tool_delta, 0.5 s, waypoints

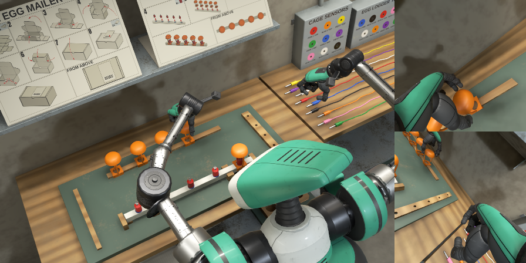R 307 1124 1236, -2 100 0, -80 -1 61, 18, tips 17 24 107, 17 70 108, 6 44 74, -10 40 66, -21 39 59. L -143 1197 1208, -1 100 0, 46 0 -89, 65, tips 15 -7 124, 24 -87 125, 6 -87 125, -10 -40 66, -21 -39 59. Base. Camera 1306, -6 71 70, 100 9 0

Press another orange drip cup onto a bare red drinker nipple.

R500500500500500500501t500500500m500500501r500500500l500500500 L500500500500500500489t500494500i500506500m500505500r500500499l500500500 B500500500
